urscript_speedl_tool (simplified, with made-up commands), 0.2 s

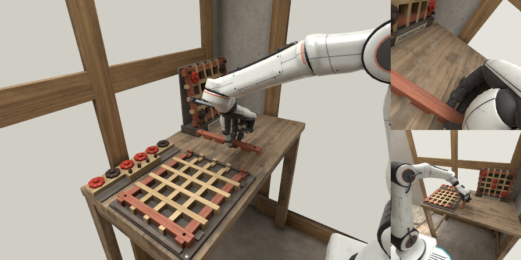R 128 442 793, 2 100 8, 61 -7 79, 20, tips 21 45 176, 33 86 178, 8 86 177, -14 60 80, -31 59 72. Base. Camera 524, -2 44 90, 100 6 0

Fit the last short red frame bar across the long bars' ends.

speedl(in_tool([-0.012, -0.233, -0.018, -0.04, -0.02, -0.02]), a=5)
rq_move(246)
set_thumb([-0.006, 0.003, 0.002])
set_index([0.000, 0.000, 0.000])
set_middle([0.000, 0.000, 0.000])
set_ring([0.000, 0.000, 0.000])
set_little([0.000, 0.000, 0.000])
set_base([0.000, 0.000, 0.00])
